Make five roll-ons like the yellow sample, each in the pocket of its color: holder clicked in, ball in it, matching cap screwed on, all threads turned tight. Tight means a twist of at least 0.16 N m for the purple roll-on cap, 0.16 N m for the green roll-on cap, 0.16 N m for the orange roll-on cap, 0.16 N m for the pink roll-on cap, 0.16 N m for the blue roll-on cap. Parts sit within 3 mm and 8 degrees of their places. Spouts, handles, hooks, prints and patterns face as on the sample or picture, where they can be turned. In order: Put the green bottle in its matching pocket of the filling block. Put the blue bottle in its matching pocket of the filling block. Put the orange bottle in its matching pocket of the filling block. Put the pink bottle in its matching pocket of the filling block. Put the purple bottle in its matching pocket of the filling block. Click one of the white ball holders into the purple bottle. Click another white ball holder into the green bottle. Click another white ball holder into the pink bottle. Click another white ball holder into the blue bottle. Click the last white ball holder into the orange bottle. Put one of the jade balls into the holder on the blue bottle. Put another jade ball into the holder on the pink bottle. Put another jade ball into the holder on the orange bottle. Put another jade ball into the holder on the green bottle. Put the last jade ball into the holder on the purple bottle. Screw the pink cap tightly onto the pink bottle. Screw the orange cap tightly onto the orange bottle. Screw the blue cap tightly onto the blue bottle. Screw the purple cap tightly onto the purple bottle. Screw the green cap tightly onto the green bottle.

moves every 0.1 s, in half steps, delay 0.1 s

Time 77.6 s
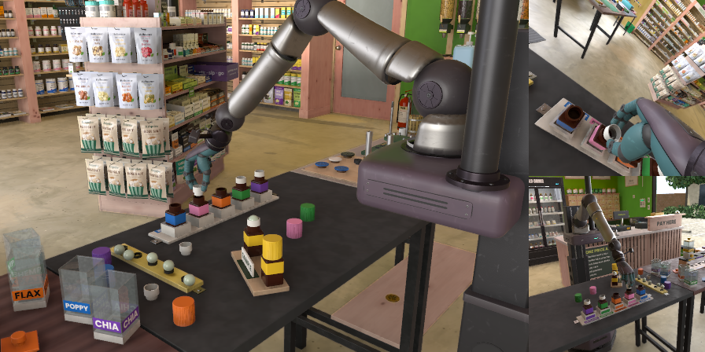C518 R455618589500600499423501564024t515528624i523567625m506566625r490543556l478542551e529501540

hold
R502498501502500501500t501509498
R503498500t501511498i500495499m500496499
hold
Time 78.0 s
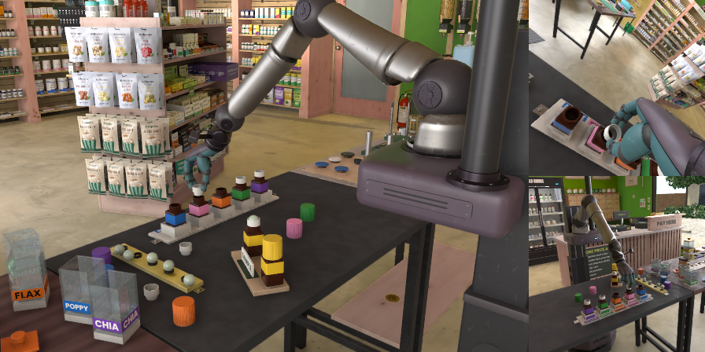C518 R454618589500600500423500564025t515527624i523567625m506566624r490543556l478542551e530502541

hold
R503504500i499494498m500495498
R503510500
R503516500t501509498i499495499m500495499
